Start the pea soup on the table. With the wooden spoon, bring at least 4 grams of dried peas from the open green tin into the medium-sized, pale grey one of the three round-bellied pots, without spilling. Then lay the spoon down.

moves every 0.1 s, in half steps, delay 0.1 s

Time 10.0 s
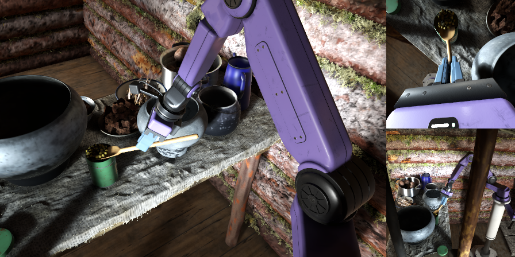C540 R475638398449586506510499599010e524532365

R514518501504500537500e534540528
R510520501505500539500e521544541
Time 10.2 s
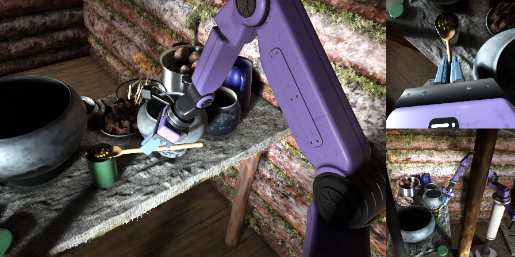C540 R477640397439579507510499599010e529535367

R507520500506500536500e514548545
R504514502505500527500e508540535
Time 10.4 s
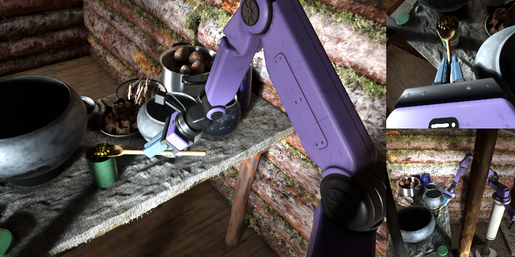C540 R478643397428569508510499599010e531540371

R501506502
hold
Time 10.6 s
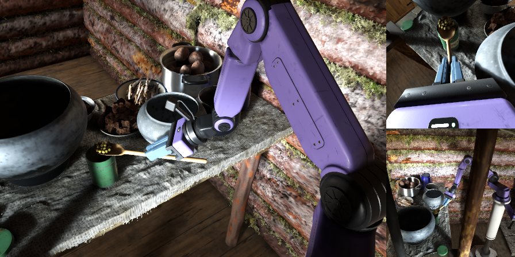C540 R478644397421561509511499599010e532545375

hold
hold
